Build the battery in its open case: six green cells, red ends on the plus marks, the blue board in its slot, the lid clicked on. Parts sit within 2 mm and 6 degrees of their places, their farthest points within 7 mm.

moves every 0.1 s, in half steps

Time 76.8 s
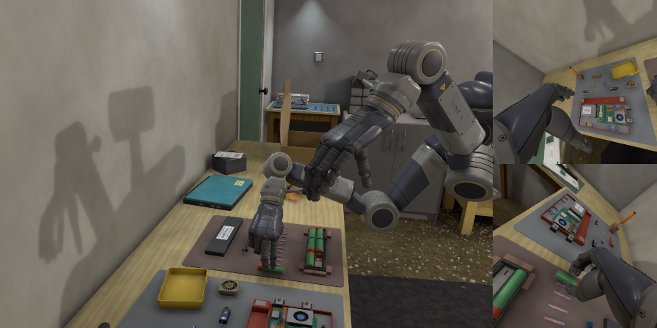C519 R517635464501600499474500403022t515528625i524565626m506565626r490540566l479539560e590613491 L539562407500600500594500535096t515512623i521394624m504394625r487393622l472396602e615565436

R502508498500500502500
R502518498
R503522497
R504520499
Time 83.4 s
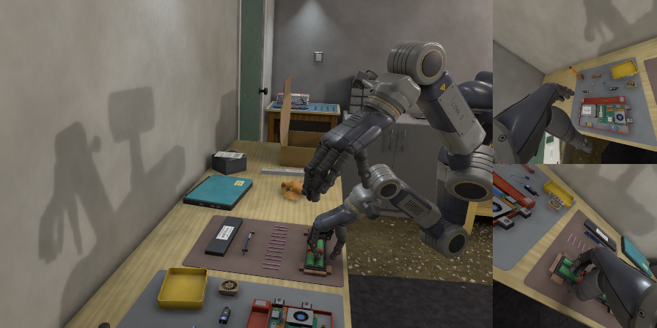C519 R553635472500600500402500520017t515531624i524564626m506563625r490540566l479539559e637631490 L539562407500600500594500535096t515512623i521394624m504394625r487393622l472396602e615565435

R470472519t500501500i500498499m500501500
R438470535500498502500t501505499i500497499m500499499r500500499l500500499
R420482545501498506500t501509498i500496499m500496499r500500497l500500497
R413494549501498506500t500501500i500501500m500499500r499500500l500499500
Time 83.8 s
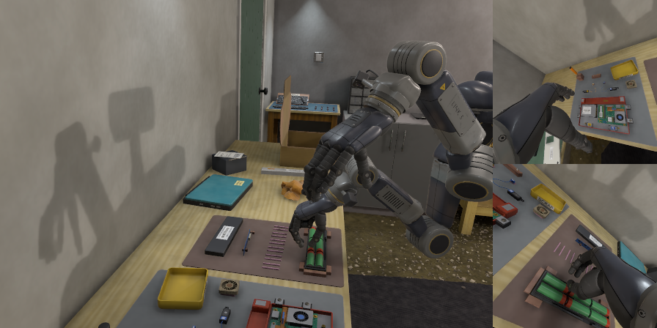C519 R541630478498600500402498519011t516536623i523561625m506562624r490540565l479539558e626630487 L539562407500600500594500535096t515512623i521394624m504394625r487393622l472396602e615565435

R411498551501496506500t500502499i500499500m500499500r500500499l501500500
R412498553502496508500t499495501i500501501m500501501r500500502l500500502
R413498551502498510500
R413498551502498508500
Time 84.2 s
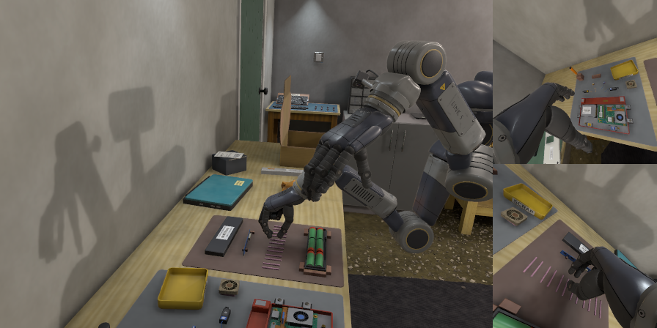C519 R519631491494600501402494516012t515534624i523561625m506561625r490540566l479539559e613626487 L539562407500600500594500535096t515512623i521394624m504394625r487393622l472396602e615565435

R415500548502496508500
R420504545502498508500
R444512531
R471518517
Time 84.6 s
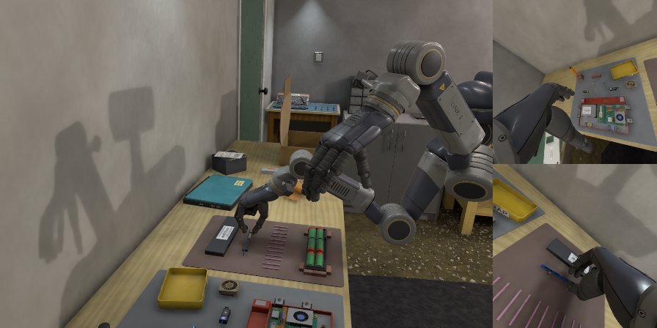C519 R503633500491600501402491515013t515533624i523561625m506561625r490540566l479539559e602621489 L539562407500600500594500535096t515512623i521394624m504394625r487393622l472396602e615565435

R491514506
hold
hold
hold
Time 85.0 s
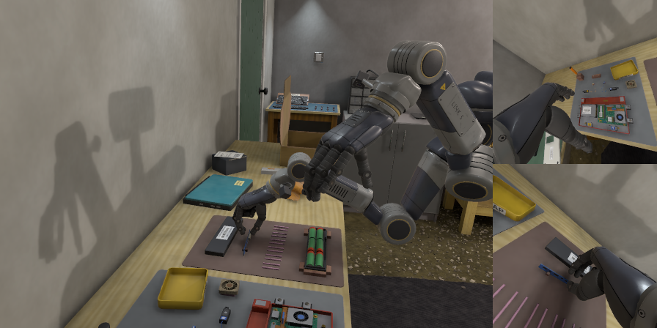C519 R503634500490599502402490515013t515533624i523561625m506561625r490540566l479539559e602621490 L539562407500600500594500535096t515512623i521394624m504394625r487393622l472396602e615565435

R502508498
R503516497500498502500
R503520497
R504518499
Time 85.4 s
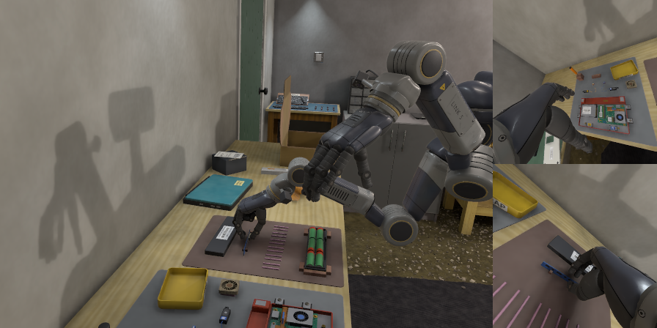C519 R503638500489599502402489514013t515533624i523561625m506561625r490540566l479539559e604622490 L539562407500600500594500535096t515512623i521394624m504394625r487393622l472396602e615565435

R502510500
hold
R502498498
hold
Rt500503500i500496500m500496500
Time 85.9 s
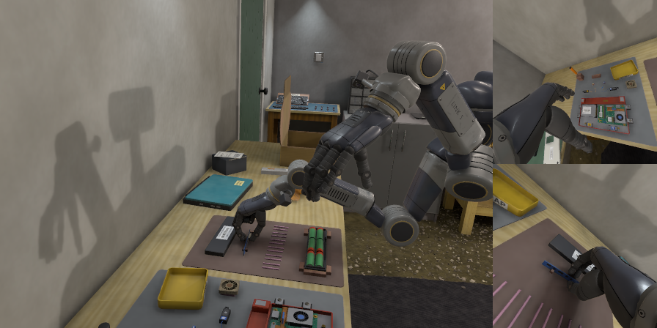C519 R502639500489599502402489514013t515533624i523561625m506561625r490540566l479539559e604622490 L539562407500600500594500535096t515512623i521394624m504394625r487393622l472396602e615565435

Rt500504500i500495500m500495500
Ri500495500m500495500
Rt500503500i500495500m500495500
Rt500503500i500495500m500495500
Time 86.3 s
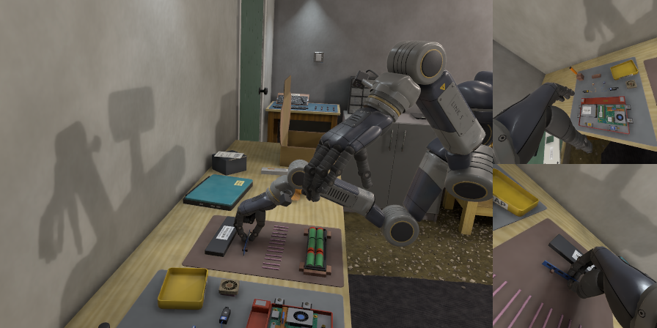C519 R502639500489599502402489514004t515537624i523556626m506556625r490540566l479539559e604622490 L539562407500600500594500535096t515512623i521394624m504394625r487393622l472396602e615565435

Rt500503501i500495500m500495500
Rt500503501
Rt500502499i500498499m500499499
Rt501506497i499496498m500497498r500500498l500500499
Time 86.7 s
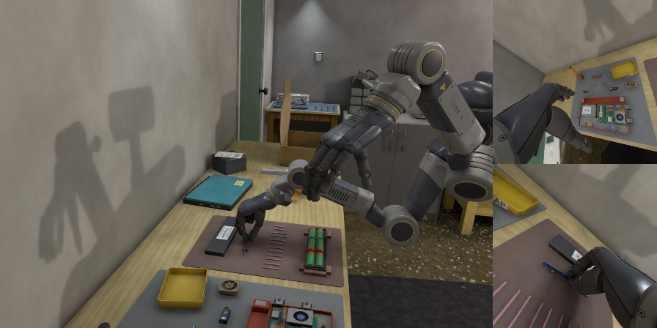C519 R502639500489599502402489514000t515538625i524552626m506552626r490540566l479539559e604622489 L539562407500600500594500535096t515512623i521394624m504394625r487393622l472396602e615565435

Rt501510495i498495497m500495497r500500497l501500497
Rt501511496
R504496499i499494498r500500497
R504488499r500500497l501500498
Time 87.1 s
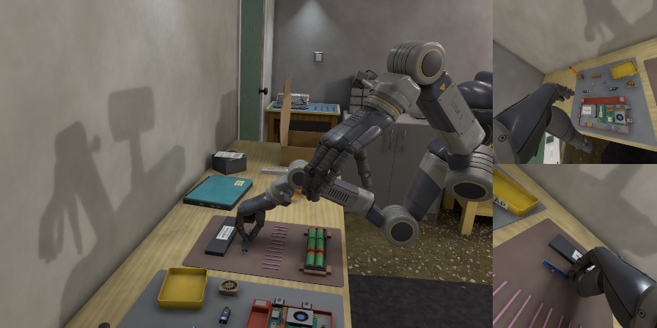C519 R503639500489599502402489514000t515540624i523552625m507552625r490540563l479539557e604622489 L539562407500600500594500535096t515512623i521394624m504394625r487393622l472396602e615565435

R504476499l501500498
R516456496r500500497l500500498
R534446494502500498500r500500497l500500498
R565458487503502495500
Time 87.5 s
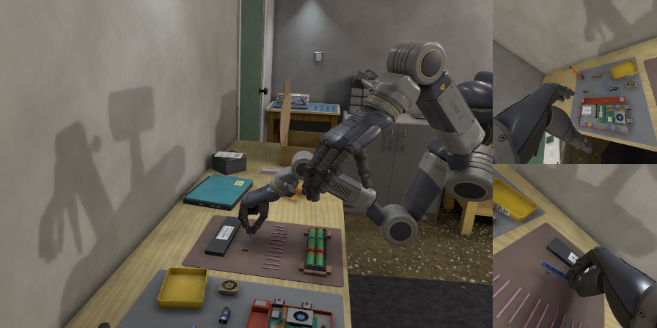C519 R506631500490599502402490514000t515539624i524551625m507552625r490540560l479539554e604622489 L539562407500600500594500535096t515512623i521394624m504394625r487393622l472396602e615565435

R594478483507502494500r500501497l500501498
R610492479508502492500
R612498479508502492500
R612500480508504492500r499501499l500501499
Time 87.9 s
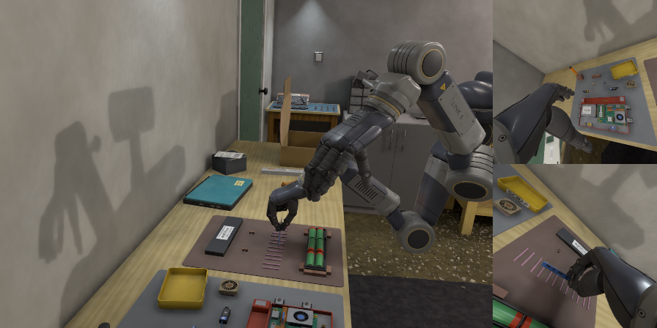C519 R528628496494600508401493516000t515539624i524551625m507552625r490541557l479540552e617627488 L540562407500600500594500535096t515512623i521394624m504394625r487393622l472396602e615565435

R611500481508504490500
R608504479508502490500
R600508481506502492500r500501499l500501499
R573516485505502495500
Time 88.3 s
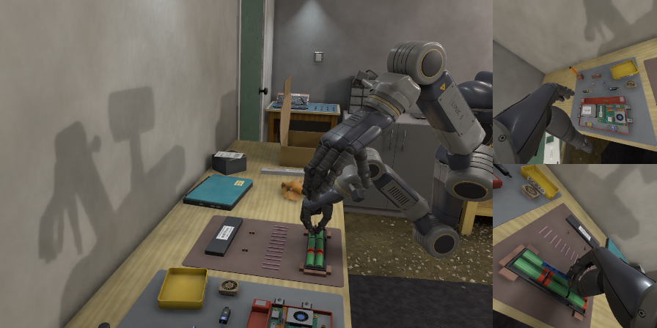C519 R551629492500599513402497518000t515539624i524551625m507552625r490542557l478541551e633630489 L539562407500600500594500535096t515512623i521394624m504394625r487393622l472396602e615565435

R539520493
R516516496
R506508499
R503502497500500498500
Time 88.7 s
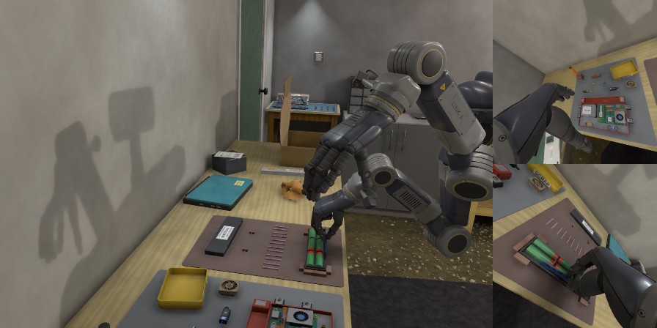C519 R556632491501599514402498518000t515539624i524551625m507552625r490542556l478542551e640631491 L539562407500600500594500535096t515512623i521394624m504394625r487393622l472396602e615565435

hold
hold
hold
R506500501502502508500
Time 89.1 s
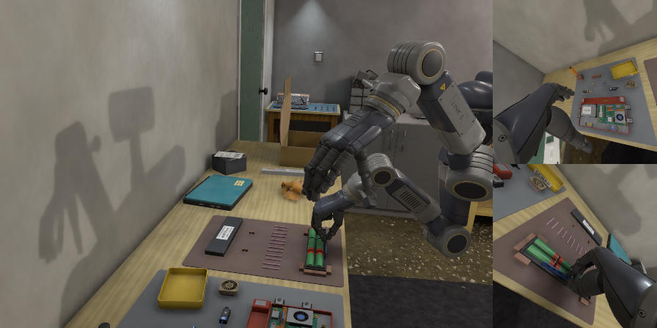C519 R556632491501599514402498518000t515539624i524551625m507552625r490542556l478542551e640631491 L539562407500600500594500535096t515512623i521394624m504394625r487393622l472396602e615565435

R508502500506504515500
R506504499505504511500t502511496r500501500
R502504500
R498504498
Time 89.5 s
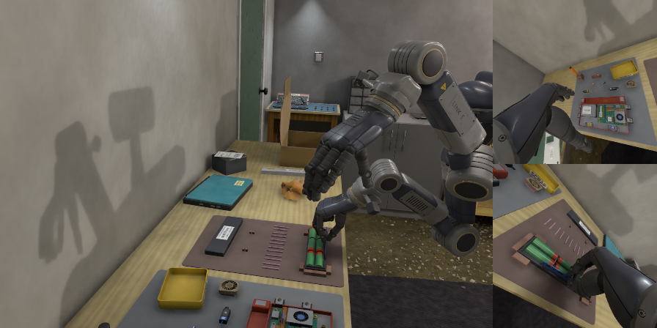C519 R556633491495598517402492520000t515539624i524551625m507552625r490543556l478542551e646630492 L540562407500600500594500535096t515512623i521394624m504394625r487393622l472396602e615565435

R498504498
R502506498
R505510497
hold
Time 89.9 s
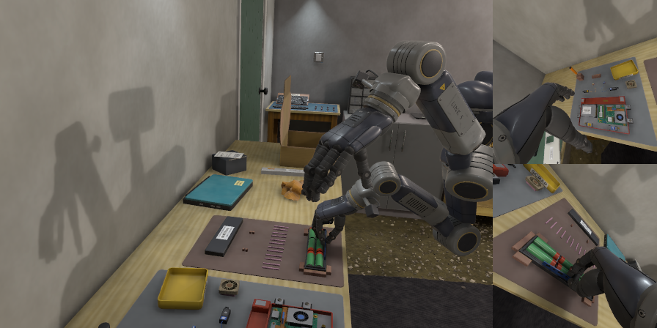C519 R556635491495598517402492520000t515540624i524551625m507552625r490543556l478542551e647630492 L539562407500600500594500535096t515512623i521394624m504394625r487393622l472396602e615565435

hold
hold
Rt501508497i498496498m499496498
R502496498t500503499i499499499m500499499
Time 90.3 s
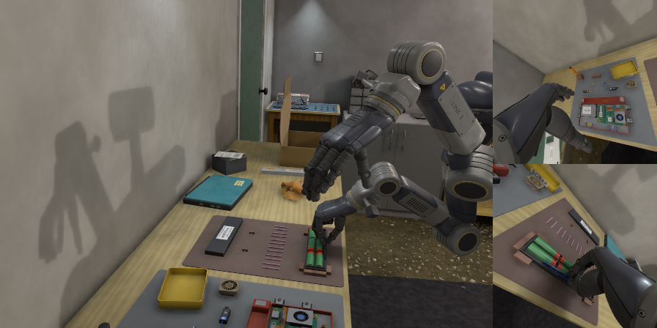C519 R556635491495598517402492520000t515539624i524551625m507552625r490543556l478542551e647630492 L539562407500600500594500535096t515512623i521394624m504394625r487393622l472396602e615565435

R502494498t500499500i500501500m500501500
R502492498t500498500i501502500m500502500
Rt500497500i501503500m500503500
Rt500496500i500504500m500504500
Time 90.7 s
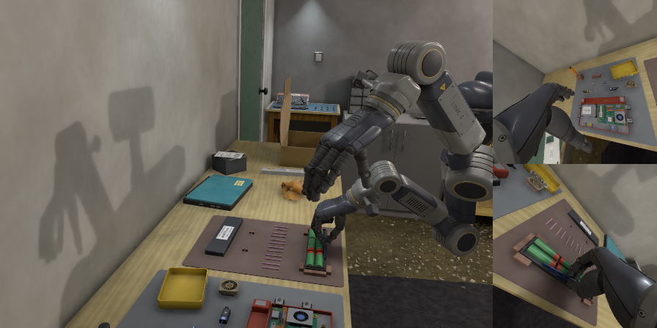C519 R556634491495598517402492520003t515537624i525554625m506555625r490543556l478542551e646630492 L539562407500600500594500535096t515512623i521394624m504394625r487393622l472396602e615565435

Rt500495500i500507500m500507500r500499502l500498504
Rt500497500r500498506l500499503
Rr500499504l501498506
Ri499502500r500499503l501500503
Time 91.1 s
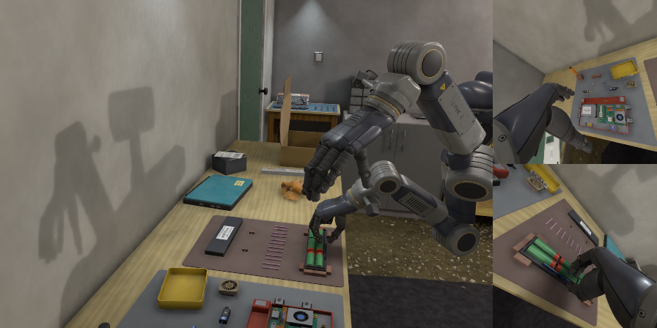C519 R556634491495598517402492520013t515533624i524560625m506561625r490541561l478540555e646630492 L539562407500600500594500535096t515512623i521394624m504394625r487393622l472396602e615565435

R502496500t500496500i499505500m500504500r500500502l500500503
R496486501t500487500i500513500m500513500l500500502
R484476504t500479500i500520500m500520500r500500502
R452480513498500500500t500478500i500521500m500521500r500500502
